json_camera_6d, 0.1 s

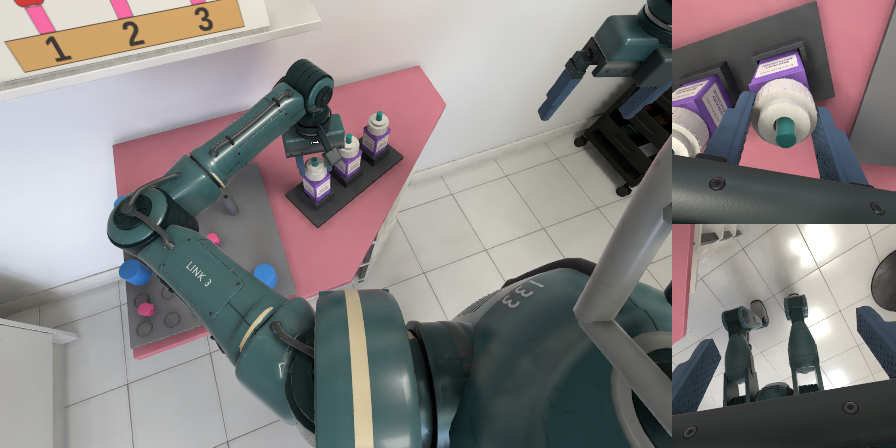R 358 -163 469, -1 44 90, 100 -3 3, 110. L -43 -120 696, -1 44 90, -98 19 -10, 46. Base. Camera 705, 1 -44 -90
{"right": {"position": [0.358, -0.163, 0.469], "rotation": [-0.037, -0.900, 0.435, 0.999, -0.029, 0.025], "gripper": 0.110}, "left": {"position": [-0.043, -0.120, 0.696], "rotation": [0.218, 0.877, -0.427, -0.976, 0.192, -0.103], "gripper": 0.046}, "base": [0.000, 0.000, 0.000]}

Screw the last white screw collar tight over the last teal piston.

{"right": {"position": [0.358, -0.163, 0.469], "rotation": [-0.037, -0.900, 0.435, 0.999, -0.029, 0.025], "gripper": 0.110}, "left": {"position": [-0.043, -0.119, 0.698], "rotation": [-0.198, 0.879, -0.433, -0.980, -0.182, 0.078], "gripper": 0.035}, "base": [0.000, 0.000, 0.000]}
